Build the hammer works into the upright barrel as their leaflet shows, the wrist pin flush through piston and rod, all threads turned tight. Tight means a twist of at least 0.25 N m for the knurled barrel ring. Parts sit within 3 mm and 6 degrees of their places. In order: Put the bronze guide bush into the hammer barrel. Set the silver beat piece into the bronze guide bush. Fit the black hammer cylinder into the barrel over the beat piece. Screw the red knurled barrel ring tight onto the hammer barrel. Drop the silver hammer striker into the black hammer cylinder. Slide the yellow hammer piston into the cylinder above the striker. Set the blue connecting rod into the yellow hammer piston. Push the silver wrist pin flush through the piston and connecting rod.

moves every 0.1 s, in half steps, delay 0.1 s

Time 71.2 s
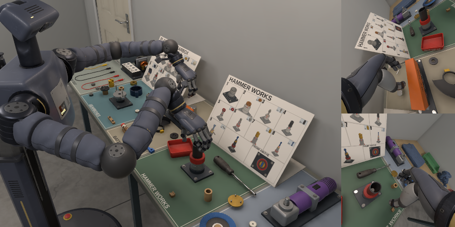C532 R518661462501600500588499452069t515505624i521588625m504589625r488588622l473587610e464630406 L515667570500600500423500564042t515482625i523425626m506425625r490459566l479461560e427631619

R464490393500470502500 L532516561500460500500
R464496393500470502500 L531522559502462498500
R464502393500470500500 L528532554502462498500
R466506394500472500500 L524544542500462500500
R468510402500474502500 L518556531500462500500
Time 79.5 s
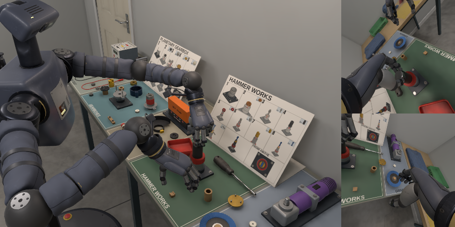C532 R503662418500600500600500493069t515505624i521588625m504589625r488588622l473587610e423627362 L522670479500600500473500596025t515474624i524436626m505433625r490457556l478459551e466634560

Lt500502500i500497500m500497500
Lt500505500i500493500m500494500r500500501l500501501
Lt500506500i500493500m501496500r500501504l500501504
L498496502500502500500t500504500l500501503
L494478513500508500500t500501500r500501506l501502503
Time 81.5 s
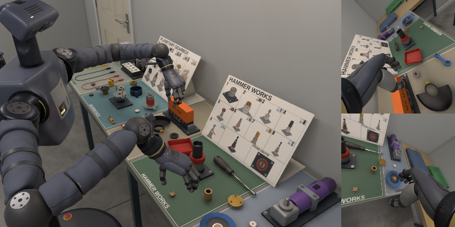C532 R503662418500600500600500493069t515505624i521588625m504589625r488588622l473587610e423627362 L499665549500600500439500580038t515480624i524427626m506427625r490460566l478461559e429633617

L464504604500462502500
L466504604500464502500
L466504604500464500500
L464506602500464500500
L460504601500464500500
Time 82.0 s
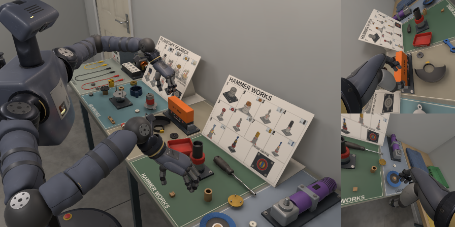C532 R503662418500600500600500493069t515505624i521588625m504589625r488588622l473587610e423627362 L489666577501600500416501554038t515480624i524427626m506427625r490460566l478461559e403626629

L453504598500464500500
L442504592500464500500
L435504587500464502500e404452496
L430504582500464502500e408454487
L425504579500464500500
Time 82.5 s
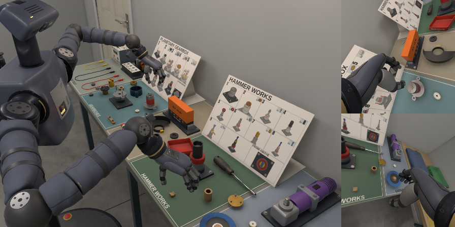C532 R503662418500600500600500493069t515505624i521588625m504589625r488588622l473587610e423627362 L475667602500600500403500524038t515480624i524427626m506427625r490460566l478461559e377612631

L421508578502464500500
L423504577502464500500
L423504577500464502500
L423504577500462502500
L423506577500462500500e438474463
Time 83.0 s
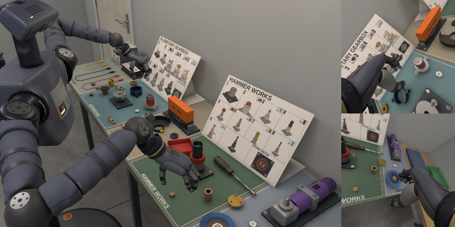C532 R503662418500600500600500493069t515505624i521588625m504589625r488588622l473587610e423627362 L454668623500600500401500490038t515480624i524427626m506427625r490460566l478461559e355600623

L423504577500464500500
L423504577500464500500
L423504577500464502500
L423506577500464502500
L423506577500464500500
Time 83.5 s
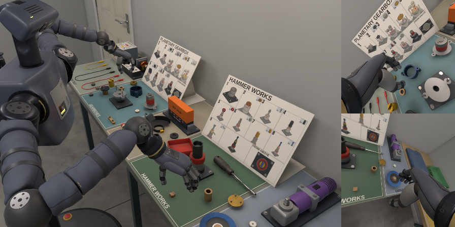C532 R503662418500600500600500493069t515505624i521588625m504589625r488588622l473587610e423627362 L433669644500600500410500457038t515480624i524427626m506427625r490460566l478461559e340593613

L421504578500462500500
L422504575500462500500e478496480
L424512575500464502500e483502487
L428524572502464502500
L444550557502466502500
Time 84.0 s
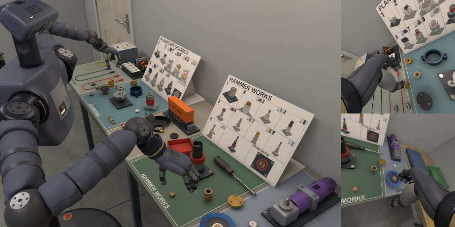C532 R503662418500600500600500493069t515505624i521588625m504589625r488588622l473587610e423627362 L411673666500600500432500427038t515480624i524427626m506427625r490460566l478461559e334592607

L462572538500468500500
L483574517500472500500
L495558505500480500500
L500532500500488500500
hold
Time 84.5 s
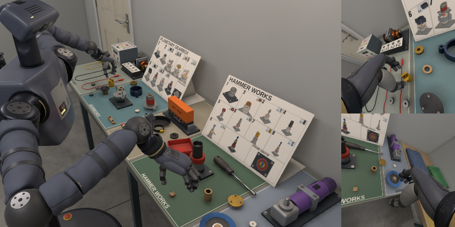C532 R503662418500600500600500493069t515505624i521588625m504589625r488588622l473587610e423627362 L406688671501600500449500414038t515480624i524427626m506427625r490460566l478461559e336597611

hold
hold
hold
hold
L502518498502498502500
L503534495502494502500
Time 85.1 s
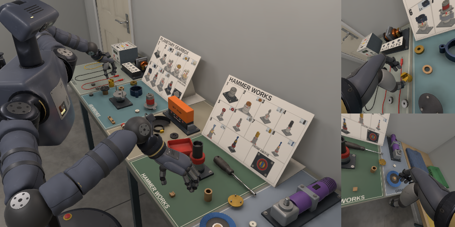C532 R503662418500600500600500493069t515505624i521588625m504589625r488588622l473587610e423627362 L406688671500600500450500414038t515480624i524427626m506427625r490460566l478461559e336599612

L504538497
L500532500
L500518500
hold
hold
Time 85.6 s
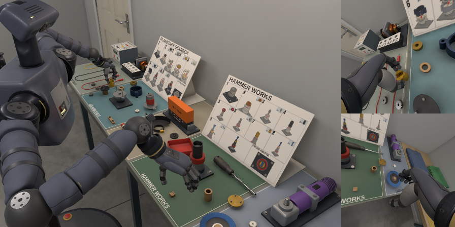C532 R503662418500600500600500493069t515505624i521588625m504589625r488588622l473587610e423627362 L406696670500600501452501412038t515480624i524427626m506427625r490460566l478461559e336604614

Lt500496500i500505500m500505500
Lt500495500
Lt500495500i500506500m500505500
Lt500496500i500506500m500505500
Lt500501500i500506500m500501500
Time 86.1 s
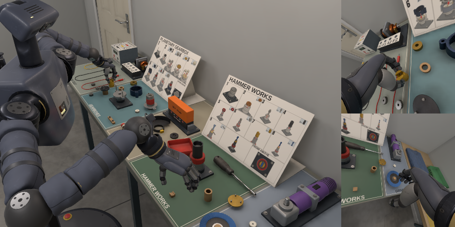C532 R503662418500600500600500493069t515505624i521588625m504589625r488588622l473587610e423627362 L406696670500600501452501412028t515476625i524434626m506432626r490460566l478461559e336605614

Lt500499500i500501500m500501500
Lt501486497i499505498m500506498r500500499l501500499
Lt502476493i499509497m500511496r500500497l501500497
Lt502480494i499508497m500509496
Lt502479494i498510497m499511496r500500497l501500497
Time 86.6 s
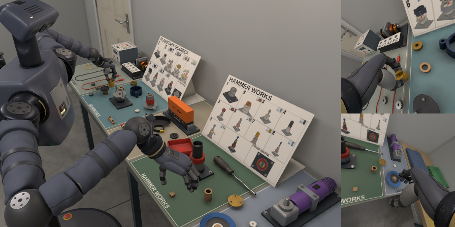C532 R503662418500600500600500493069t515505624i521588625m504589625r488588622l473587610e423627362 L406696670500600501452501412024t515474624i524435625m507433626r490460564l479461557e336604614

Lr500500497
L500500500l500500498
Lr500500497l500500498
L500496500
L500472500t501479494m500511496r500499497l500499498e495488493
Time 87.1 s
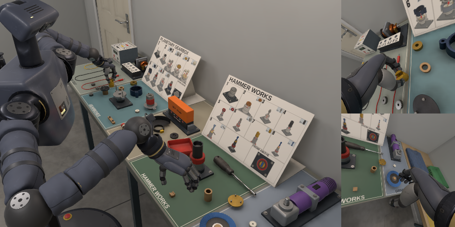C532 R503662418500600500600500493069t515505624i521588625m504589625r488588622l473587610e423627362 L406696670500600501452501412024t516474624i523435625m506433625r490460559l479461554e336604614

L498444500500502500500e493464485
L498416498500510500500e494440477
L501400496498520500500i499510497r500499499l500499499e497428472
L512396488500526500500
L528404474500528500500t501476492i499512496m500512495r499499499l500499499
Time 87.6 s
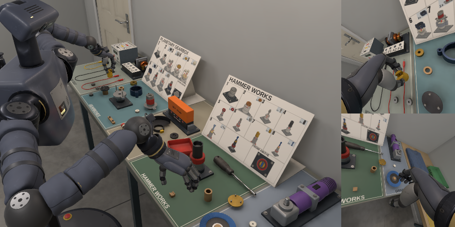C532 R503662418500600500600500493069t515505624i521588625m504589625r488588622l473587610e423627362 L406677670499600500444500417024t516474624i524435625m506433625r490459557l478459552e335594609

L548430454500528500500t502473491i498513496m500514494r499499499
L564454437500526498500t502471489i498514495m500515493r500499499
L574478427498526498500r500498499
L578490425498526500500m499515494
L579496422500528500500
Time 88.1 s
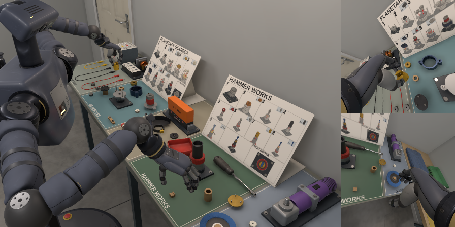C532 R503662418500600500600500493069t515505624i521588625m504589625r488588622l473587610e423627362 L421663655500600501425500434023t515473624i524436625m507433625r490457556l478458551e335586606

L577498423500526500500t501478493i498510497m500512495
L577498423500526500500t501480494i498509498m500511496
L579496424500526498500e537520534
L579496424498528498500
L579496424498528500500
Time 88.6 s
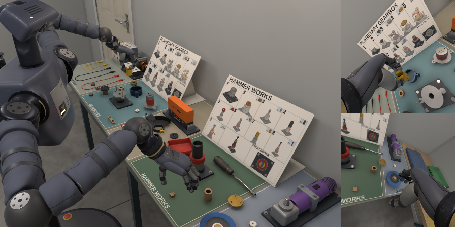C532 R503662418500600500600500493069t515505624i521588625m504589625r488588622l473587610e423627362 L442662635500600501411501454024t515473624i524436625m506433625r490457556l478458551e344588613

L577498423500526500500
L577498423500526500500
L577496423500526498500
L577498423500526498500
L578498425500526500500
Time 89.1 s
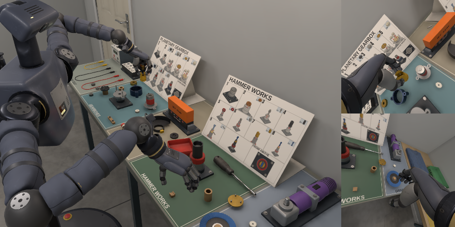C532 R503662418500600500600500493069t515505624i521588625m504589625r488588622l473587610e423627362 L465661612500600501402500480024t515473624i524436625m506433625r490457556l478458551e364598626

L578496425500528500500
L575496421500528498500
L570496416500526498500
L560496409500526500500
L553494405500526500500
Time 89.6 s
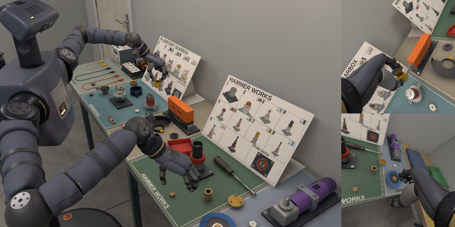C532 R503662418500600500600500493069t515505624i521588625m504589625r488588622l473587610e423627362 L483661593500600501400500502024t515473624i524436625m506433625r490457556l478458551e384615631

L544492400500526498500e598568482
L540492397500526498500e597554474
L536492396500528500500e597548466
L534492396500528500500e599542455
L534492396500526500500e593534452
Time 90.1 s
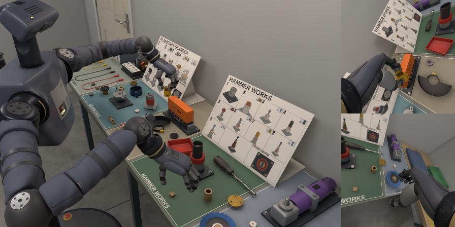C532 R503662418500600500600500493069t515505624i521588625m504589625r488588622l473587610e423627362 L494659566500600501404500527024t515473624i524436625m506433625r490457556l478458551e412633626

L534492396500526500500e590526447
L534492396500526498500e587518441
L534492396498526498500
L534494396500526500500
L534492396500526500500
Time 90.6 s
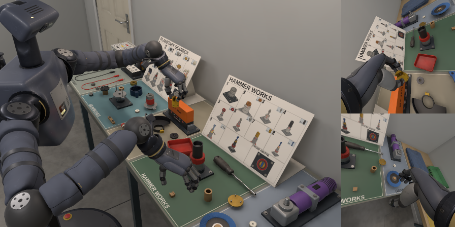C532 R503662418500600500600500493069t515505624i521588625m504589625r488588622l473587610e423627362 L503657538500600500413500549024t515473624i524436625m506433625r490457556l478458551e435640611

L534492396500526498500
L534492398498526498500t502478493i498511496
L534494396498526500500t502479494i498510497
L534494396500526500500t502476492i498511496m500512495
L534498396500528498500t503473491i498513496m500514495
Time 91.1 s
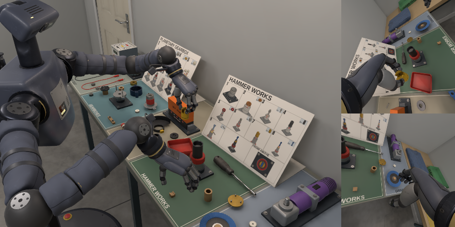C532 R503662418500600500600500493069t515505624i521588625m504589625r488588622l473587610e423627362 L513655510500600500427500569024t515473624i523436625m506433625r490457556l478458551e454640590

L534502398500526498500t503471489i498514495m500515494
L532508400500526498500
L529508407500524498500
L523510427498518500500
L518510446498514498500
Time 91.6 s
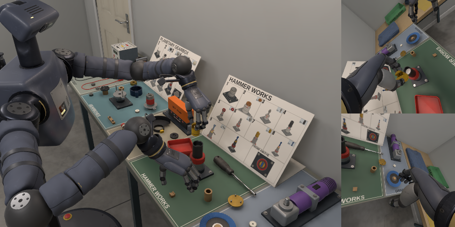C532 R503662418500600500600500493069t515505624i521588625m504589625r488588622l473587610e423627362 L522657482500600500447500585023t515473624i523436625m506433625r490457556l478458551e465637562

L509506472500508498500
hold
L500498502t503474491i498513496m499514495
Lt502480494i499510497m499511496
L500502502
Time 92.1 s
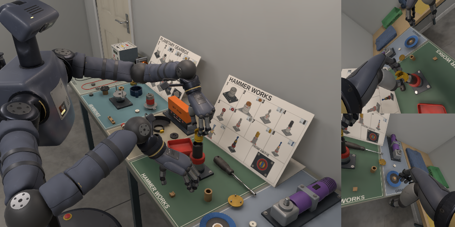C532 R503662418500600500600500493069t515505624i521588625m504589625r488588622l473587610e423627362 L523658478501600500450500586024t515473624i523436625m506433625r490457556l478458551e465636558

L498514500498496500500
L496528501498492498500e495514515
L496532501500492498500
L496526501
L498516500
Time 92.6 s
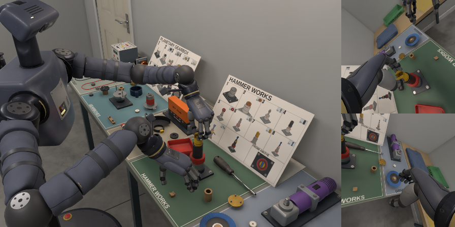C532 R503662418500600500600500493069t515505624i521588625m504589625r488588622l473587610e423627362 L522663478502600499446502584024t515473624i524436625m506433625r490457556l478458551e464639560

Lt502478493m500512495
Lt502475492i498512496m500513495
Lt502472490i498513495m500514494
Lt503471489i498514495m500515494
L502516502
L500528502
L500532502
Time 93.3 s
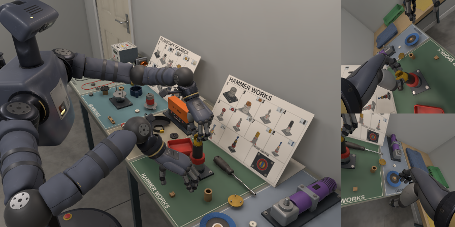C532 R503662418500600500600500493069t515505624i521588625m504589625r488588622l473587610e423627362 L522665478502600499446502584023t515473624i524436625m506433625r490457556l478458551e464640560

L502530502
L502524502
hold
hold
L500506502t501485496i498506498m500507498
L500496502t500499500i500500501m500501500
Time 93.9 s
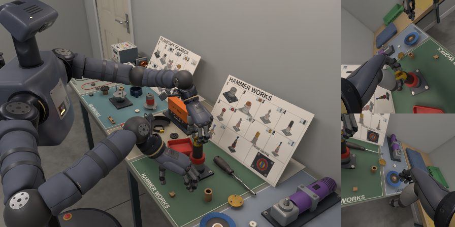C532 R503661418500600500600500493069t515505624i521588625m504589625r488588622l473587610e423627362 L522667478503600499446502584023t515473624i524437625m506434625r490457556l478458551e464642561

L500496502t500502500i500499500m500499500
Lt500502500i500498500m500498500
Lt500503499i500497499m500497499
Lt500505500i500493500m500495500r500501502l500501501
Lt500504500i500493500m500495500r500504504l500500503
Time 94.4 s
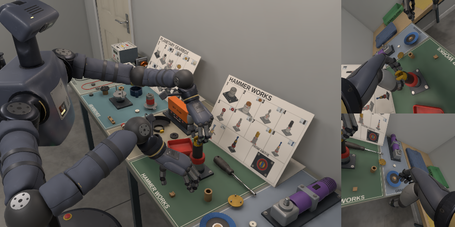C532 R503662418500600500600500493069t515505624i521588625m504589625r488588622l473587610e423627362 L522666478502600499446501584030t515476624i524433625m506430625r490457556l478458551e464641560

Lm500498500r500501505l500501503
Rt500498500i500503500m500501500r500498500 Li499498500r500501503l501502506
Rt500492501i501509501m500506501r500482495l500496501 Lr500499504
Rt500487499i502511500m501512500r501458476l504468495
Rt500486498i502511499m502515500r502459457l507452473 Lt500499500r500500503l500500502
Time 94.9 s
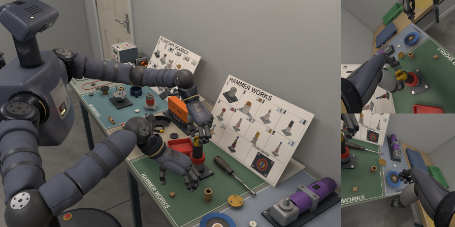C532 R503662418500600500600500493080t515499625i522596626m504593626r488575618l474582611e423627362 L522666479502600500446501584039t515480624i524427625m506427625r490459563l479461558e464641561

Ri502508498m502511499r503475457l504464454 Lr500500502
Rl501489461 L500500500
Rl500501478 Lr500501501
Rm500501500r500500494l501500493 Lr500501501
Rl500500496
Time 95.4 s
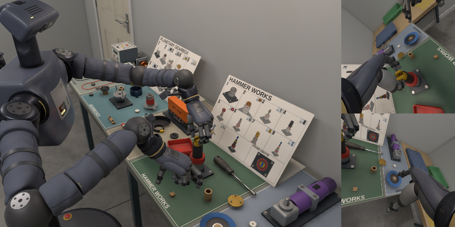C532 R503662418500600500600500493096t515488623i524602626m506606625r490540571l478539564e423627362 L522666479502600500446501584038t515480624i524427625m506427625r490459565l478461559e464641560

Rr500500498l500500498
Rr500500498
hold
R498500502t500506501i500500499m500497500
R492502522500496500500t500516501i500492499m500489500
R482506548500494500500t500516501i500492499m500488500
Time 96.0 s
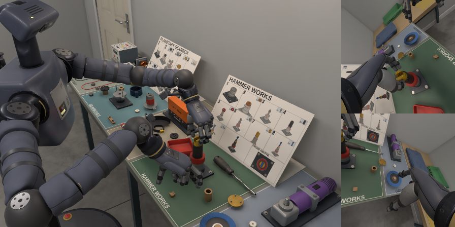C532 R503662419500600500600500494090t515495624i523598627m506602625r490540566l479539560e424628362 L522666478502600500446501584038t515479624i524427625m506427625r490460566l478461559e464641560

R475508574500492500500t500513500i500493499m500488500
R468508591500490500500t500513500i500490499m500488500 L500498502
R464508602500488500500t500514500i500488500m500488500 L499480504
R463510605500488500500t500513500i500488500m500488500 L498458511
R462510603500488500500t500503500i500489500m500488500 L490446534
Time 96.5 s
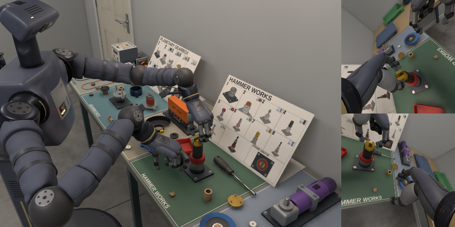C532 R495664440500600500600500502052t515516624i523582625m506584625r490540566l479539560e432631368 L522664479502600500446501584038t515479624i524427625m506427625r490460566l478461559e464640561

R462510603500488500500t500502500i500495500m500495500e563512555 L479450561
R463508605500486500500t500502500i500495500m500495500 L471464583
R463508607500486500500m500497500 L469476593
R461510605500488502500t501507499i500495499m500495499l500501499 L467488596
R462510603500488502500t500501500i501500500m500499500l500501500 L469492595
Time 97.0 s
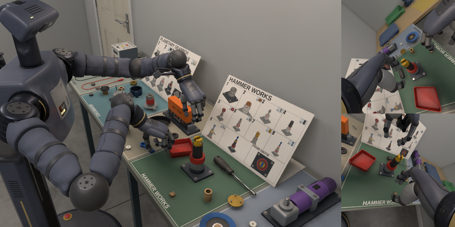C532 R484667471500600500599500515035t515522624i523571625m506572625r490540566l479539559e453637388 L515653500502600499446502584038t515479624i524427625m506427625r490460566l478461559e459639579

R464510602500488500500i500501500 L469494595
R464508604500488500500e549506597 L467496596e456500579
R461508605500488500500 L467498596
R462508603500488500500 L467502596
R462512603500488500500 L468508591
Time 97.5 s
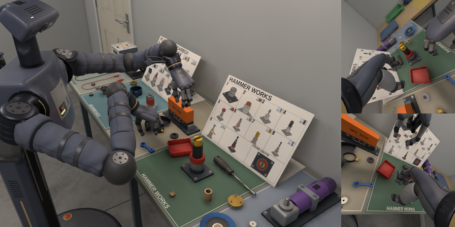C532 R475669496500600500597500525036t515522624i523572625m506572625r490540566l479539560e463639409 L507653523502600499446502584038t515479624i524427625m506427625r490460566l478461559e450640596

R464516600500488500500e524484595 L471510585
R468538589500488500500e516484576 L476510570
R475564572500488500500e503512558 L481508552
R482586546502488500500e491540530 L491506528
R490592522502488500500e483556505 L498502509
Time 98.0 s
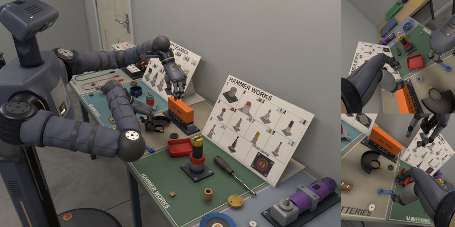C532 R467680519500600499594501535036t515522624i523572625m506572625r490540566l479539560e468639432 L501655542502600499446502584038t515479624i524427625m506427625r490460566l478461559e436640610

R497582507502490500500e480556491
R498566500502492500500e483544487
R500538498e492520489
R500514498500498500500
R500502500
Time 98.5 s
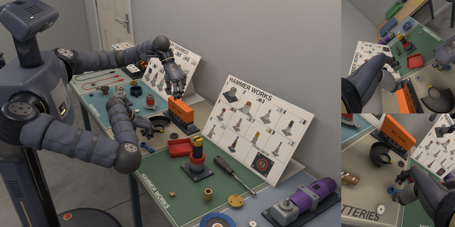C532 R466696521500600500591500542036t515522624i523572625m506572625r490540566l479539560e464650432 L501655543502600499446501584038t515479624i524427625m506427625r490460566l478461559e435640611

R500500500
R500500500
R500514498 L500500500
R498530498
R498536500
R500530500
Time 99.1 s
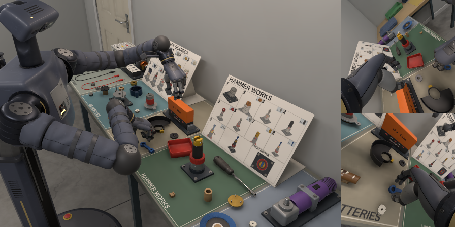C532 R466700521500600500591500542036t515522624i523572625m506572625r490540566l479539560e463652431 L501655543502600499446501584038t515479624i524427625m506427625r490460566l478461559e435640611

R500518500
R500508500
hold
Rt500502500i500498500m500498500
Rt500505500i500496500m500495500
Ri500496500
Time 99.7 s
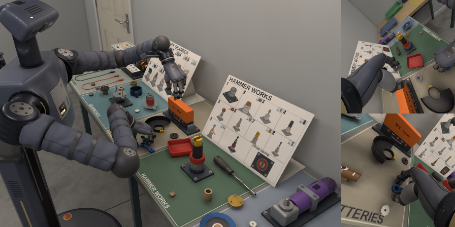C532 R466704521500600500591500542036t515522624i523572625m506572625r490540566l479539560e462654431 L501655543502600499446501584038t515479624i524427625m506427625r490460566l478461559e435640611

Rt500505500i500496500m500495500
Rt500505500i500496500m500495500
Ri500496500m500495500
Rt500505500i500496500m500495500
Rt500501500i500495500m501500500
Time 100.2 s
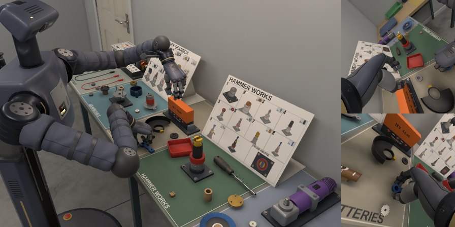C532 R466704521500600500591500542022t515527625i523565625m506564626r490540566l479539560e462654431 L501655543502600500446501584038t515479624i524427625m506427625r490460566l478461559e435640611

Rt501509497i500497499m500497498l500500499
Rt502520493i499493497m499492496r500500497l500500498
Rt503529489i498488495m499487494l501500497
Rr500500497
Ri498487496r500500497l501501498
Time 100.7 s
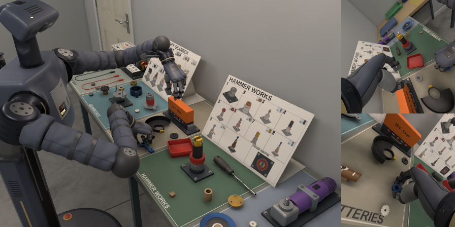C532 R466704521500600500591500542018t515530624i524564625m506563625r490540564l479540558e462654431 L501655543502600499446501584038t515479624i524427625m506427625r490460566l478461559e435640611

Rm500487495r500500497l500500498
Rr500500497l500500498
hold
Rm499487494r500501497l500501498 Lt500502501i500497501m500502499
Lt500511502i498487502m499515491
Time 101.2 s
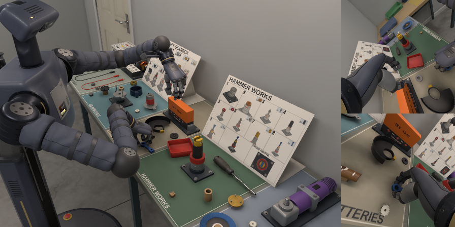C532 R466704521500600500591500542018t515530624i524564625m507563625r490540559l479540554e462654431 L501655543502600499446501584038t515480624i524426625m506427625r490460566l478461559e435640611

Lt500522501i495476501m499525475
Rr500501499l500501498 Lt500527499i493474498m500525460
Lt500521497i494483496m502513463
Lm501503478
Rr499501499 Lm500500491
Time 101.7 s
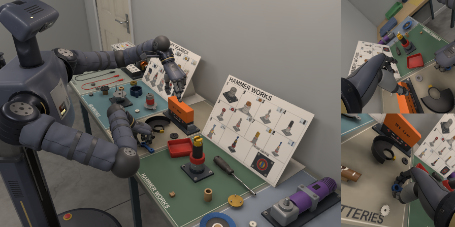C532 R466704521500600500591500542018t515530624i524564625m506563625r490541557l478542551e462654431 L501655543502600499446501584066t515508624i517397625m506456583r490460566l478461559e435640611

hold
Lt500501500
hold
hold
hold
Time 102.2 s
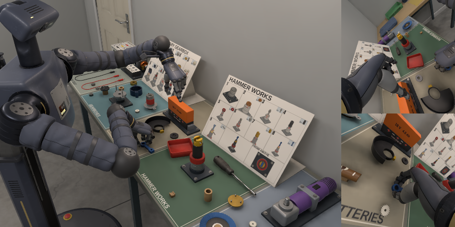C532 R466704521500600500591500542018t515530624i524564625m506563625r490542556l478542551e462654431 L501655543502600499446501584070t515513623i515399625m506456575r490460566l478461559e435640611

R500472498 L523508512498492502500t500494501i500505500
R500442500e513472502 L550516527498482502500t500488501i500511500
R500418500e519456505 L572526539498474502500t500488501
R502404500e520452507 L584530545496470503500t500489498i500505497
R506398487e518450497 L589532551496468503500t500489492i500508487
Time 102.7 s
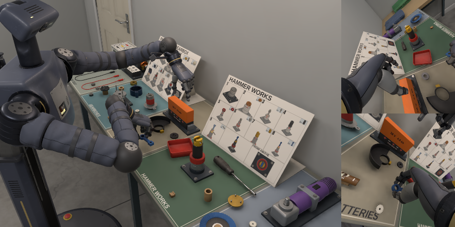C532 R466688521500600500591500542018t515530624i524564625m506563625r490542556l478542551e466647432 L514660550499600497432501574050t515498624i516411625m506456575r490460566l478461559e437641609

R509402472e514450479 L591530550496466501500t500487483i500511482
R518422444e507458448 L593530550496466501500t501490485i501510486
R528444420e497468417 L593532550498466500500t501489490i501509494
R535466404t501525490i498486495r500501499e485478397 L586546545498466502500t501490497i501510499
R537478402e474488391 L577560541498466502500t501489499i501512500
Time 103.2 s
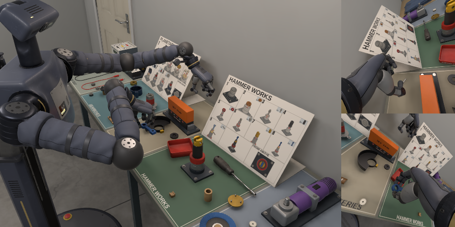C532 R471670507500600500591500542018t515530624i524564625m506563625r490542556l478542551e467638422 L536668562498600494415501552024t517481607i516427608m506456575r490460566l478461559e444642602

R536486400e463488389 L557578532498466500500t501491500i501505500
R536488400e455484390 L537594522496466501500i501505500
R536488400 L518602511496468501500t500497500
R536486400 L507598505498470500500t499505499i500504499m500500499
R534488400 L502580502498474500500t500498497i501508496m500500497r500500498l501500498
